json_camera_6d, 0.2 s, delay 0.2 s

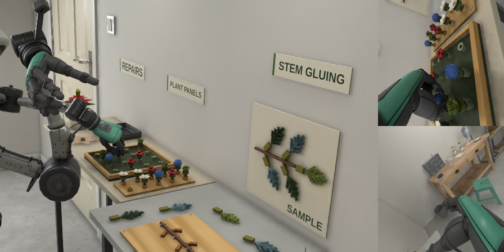R -217 -71 886, 87 45 -19, -37 35 -86, 96, tips 15 -12 123, 21 106 124, 4 106 125, -13 107 122, -28 104 102. L -259 96 1674, 17 67 73, -94 -11 32, 9, tips 15 -30 124, 15 -63 126, 7 -45 63, -10 -43 56, -22 -41 51. Base. Camera 1414, 3 -96 -28
{"right": {"position": [-0.217, -0.071, 0.886], "rotation": [0.323, -0.821, -0.471, -0.370, 0.348, -0.861], "gripper": 0.096, "thumb": [0.015, -0.012, 0.123], "index": [0.021, 0.106, 0.124], "middle": [0.004, 0.106, 0.125], "ring": [-0.013, 0.107, 0.122], "little": [-0.028, 0.104, 0.102]}, "left": {"position": [-0.259, 0.096, 1.674], "rotation": [-0.295, 0.738, -0.607, -0.940, -0.108, 0.325], "gripper": 0.009, "thumb": [0.015, -0.030, 0.124], "index": [0.015, -0.063, 0.126], "middle": [0.007, -0.045, 0.063], "ring": [-0.010, -0.043, 0.056], "little": [-0.022, -0.041, 0.051]}, "base": [0.000, 0.000, 0.000]}

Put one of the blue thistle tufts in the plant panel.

{"right": {"position": [-0.216, -0.071, 0.886], "rotation": [0.323, -0.821, -0.471, -0.370, 0.348, -0.861], "gripper": 0.096, "thumb": [0.015, -0.012, 0.123], "index": [0.021, 0.106, 0.124], "middle": [0.004, 0.106, 0.125], "ring": [-0.013, 0.107, 0.122], "little": [-0.028, 0.104, 0.102]}, "left": {"position": [-0.258, 0.095, 1.674], "rotation": [-0.295, 0.738, -0.607, -0.940, -0.109, 0.324], "gripper": 0.024, "thumb": [0.015, -0.019, 0.124], "index": [0.015, -0.074, 0.125], "middle": [0.007, -0.044, 0.069], "ring": [-0.010, -0.042, 0.060], "little": [-0.022, -0.040, 0.054]}, "base": [0.000, 0.000, 0.000]}
